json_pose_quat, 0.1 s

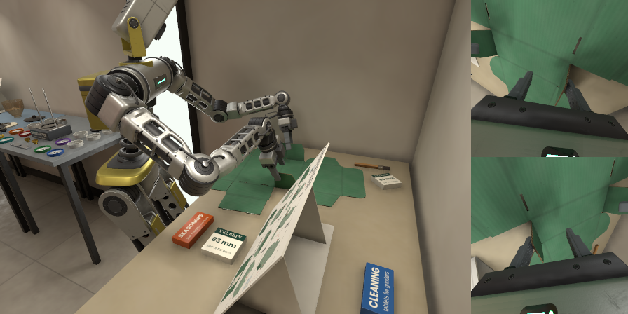R 499 -5 73, 34 29 -89, 26 89 38, 63. L 558 197 73, 14 -42 -90, 26 89 -38, 65. Base. Camera 420 -877 548, -8 90 -43, 100 7 -4
{"right": {"position": [0.499, -0.005, 0.073], "rotation": [0.150, 0.161, 0.960, 0.174], "gripper": 0.063}, "left": {"position": [0.558, 0.197, 0.073], "rotation": [0.096, 0.112, 0.967, -0.205], "gripper": 0.065}, "base": [0.000, 0.000, 0.000]}

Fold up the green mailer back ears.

{"right": {"position": [0.503, 0.006, 0.071], "rotation": [0.108, 0.154, 0.962, 0.199], "gripper": 0.062}, "left": {"position": [0.556, 0.187, 0.071], "rotation": [0.046, 0.118, 0.968, -0.218], "gripper": 0.062}}
